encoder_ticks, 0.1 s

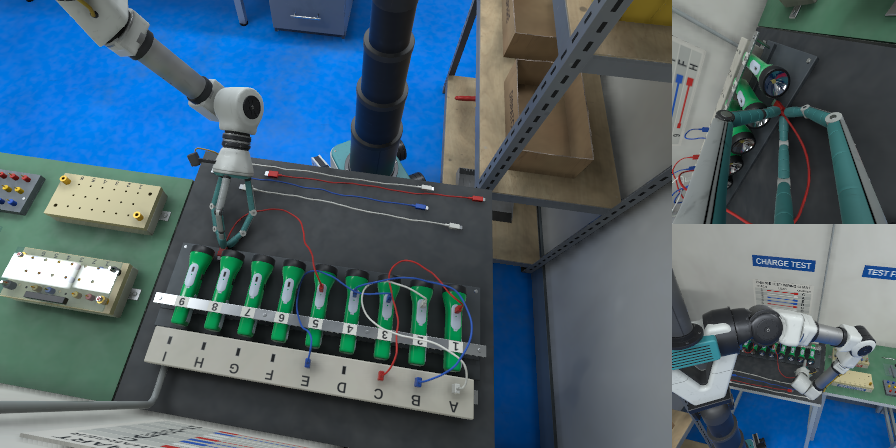R joints -20 73 -64 102 -50 -70 -29, 280 -526 813, 71 -46 -53, -45 29 -85, 5, tips 0 -13 199, 7 3 200, -6 3 200. Torso joints 518. Base. Camera 668 -429 1594, -39 17 -91, 40 92 0
1815,2878,1321,3209,1479,1256,1715,5,0,-13,199,7,3,200,-6,3,200,518,0,0,2048

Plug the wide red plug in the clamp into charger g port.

1815,2878,1321,3209,1479,1256,1715,0,0,-2,196,-7,-4,194,8,-4,194,518,0,0,2048
